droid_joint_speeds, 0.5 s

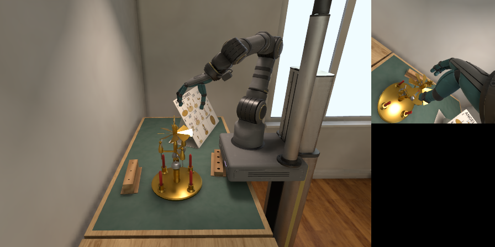R joints -47 -28 5 123 -39 65 72, 320 173 1180, 14 0 -99, 98 -16 14, 59, tips 13 4 105, 20 75 106, 6 75 105. Torso joints 574. Base. Camera 332 869 1414, 1 -92 -40, -100 -1 -1

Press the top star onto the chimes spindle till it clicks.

[0.00, 0.00, 0.09, 0.09, 0.00, -0.02, 0.13, 0.26, 0.000, 0.000, 0.000, 0.000, 0.000, 0.000, 0.000, 0.000, 0.000, 0.000, 0.000, 0.000, 0.000]
